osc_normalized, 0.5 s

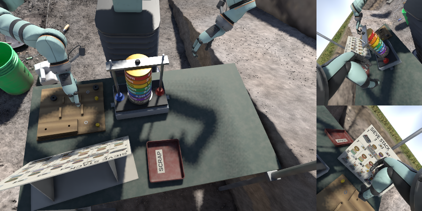R 532 -165 948, 1 1 -100, 97 25 1, 31, tips 13 9 95, 13 69 96, 6 37 62. L 371 300 1022, 0 0 -100, -48 88 0, 42, tips 13 -12 104, 18 -67 105, 3 -67 105. Base. Camera 900 89 1587, -46 6 -89, 4 100 4

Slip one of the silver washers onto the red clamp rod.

[-0.646, -0.189, -0.241, -0.007, -0.007, 0.042, 0.37, -0.001, 0.035, -0.019, 0.001, -0.048, -0.028, 0.000, 0.000, 0.000, 0.000, 0.000, 0.000, 0.000, 0.000, 0.000, -0.05, 0.000, 0.000, 0.000, 0.000, 0.000, 0.000, 0.000, 0.000, 0.000, 0.000, 0.000, 0.000]
